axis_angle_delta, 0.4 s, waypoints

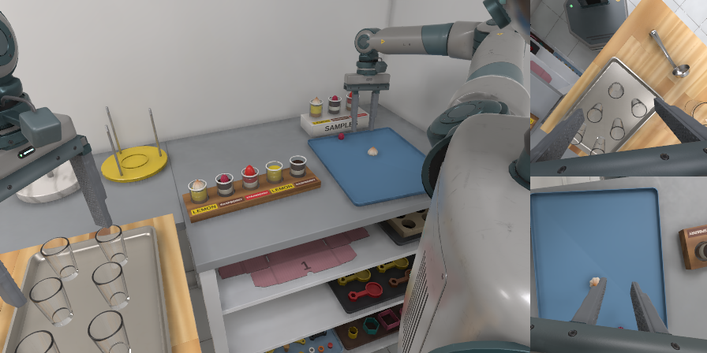R 293 -765 121, -6 18 -98, 92 40 2, 44. L 551 112 315, 0 0 -100, 0 100 0, 128. Base. Camera 182 308 637, 33 -76 -56, -93 -37 -4

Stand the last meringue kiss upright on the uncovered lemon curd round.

right position: -4.0 -4.4 -5.7; rotation: 0.21 0.25 -0.95 8.3
left position: 0.0 0.0 0.0
base: 0.0 0.0 0.0
